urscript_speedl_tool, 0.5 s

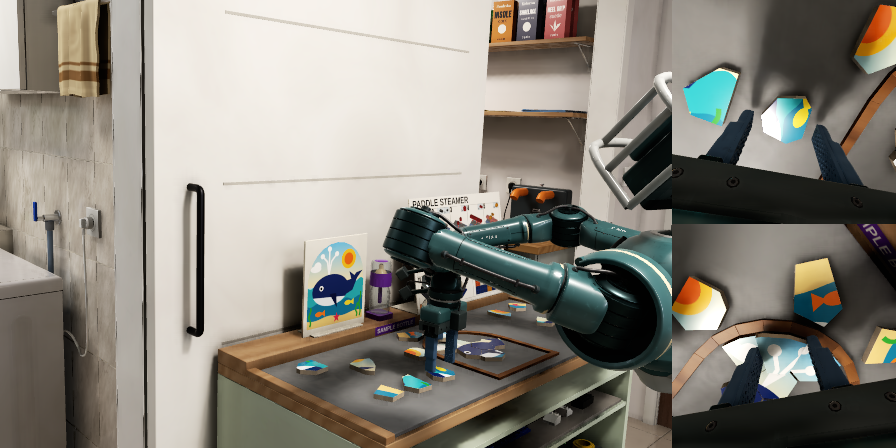R 249 476 1520, -1 100 1, -15 -1 99, 50. L 231 477 1315, -1 100 0, 64 1 77, 65. Base. Camera 520, 1 15 99, 100 -4 0

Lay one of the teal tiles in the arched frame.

speedl(in_tool([-0.010, -0.004, 0.017, 0.00, 0.00, 0.01]), a=5) # right
rq_move(148) # right
speedl(in_tool([0.000, 0.000, 0.026, 0.00, 0.00, 0.00]), a=5) # left
rq_move(104) # left
set_base([0.000, 0.000, 0.000])
